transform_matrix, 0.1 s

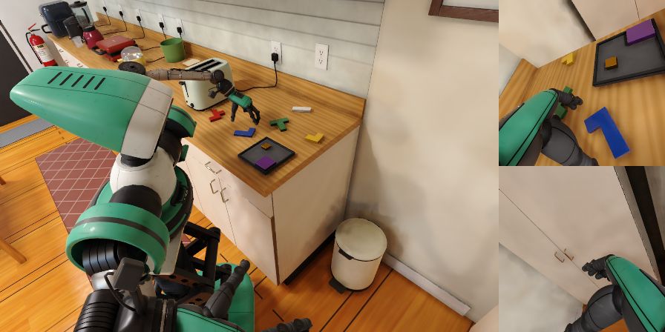R 361 -349 330, 65 68 -36, 69 -72 -12, 96, tips 15 -12 123, 21 106 124, 4 106 125, -13 107 122, -28 104 102. L 261 548 63, 0 0 -100, -95 30 0, 96, tips 15 12 123, 24 -105 125, 7 -105 125, -10 -41 66, -22 -39 59. Base. Camera 380 -525 737, -9 75 -66, 99 2 -11
right matrix: 0.336 0.686 0.645 0.361 0.168 -0.718 0.676 -0.349 0.927 -0.119 -0.356 0.330; gripper: 0.096; thumb: 0.015 -0.012 0.123; index: 0.021 0.106 0.124; middle: 0.004 0.106 0.125; ring: -0.013 0.107 0.122; little: -0.028 0.104 0.102
left matrix: -0.300 -0.954 0.002 0.261 -0.954 0.300 0.004 0.548 -0.004 -0.001 -1.000 0.063; gripper: 0.096; thumb: 0.015 0.012 0.123; index: 0.024 -0.105 0.125; middle: 0.007 -0.105 0.125; ring: -0.010 -0.041 0.066; little: -0.022 -0.039 0.059
base: 0.000 0.000 0.000

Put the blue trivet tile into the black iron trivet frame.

right matrix: 0.336 0.686 0.645 0.362 0.167 -0.717 0.676 -0.350 0.927 -0.119 -0.356 0.329
left matrix: -0.300 -0.954 0.002 0.260 -0.954 0.300 0.003 0.547 -0.004 -0.001 -1.000 0.061; middle: 0.006 -0.106 0.125; little: -0.021 -0.039 0.059
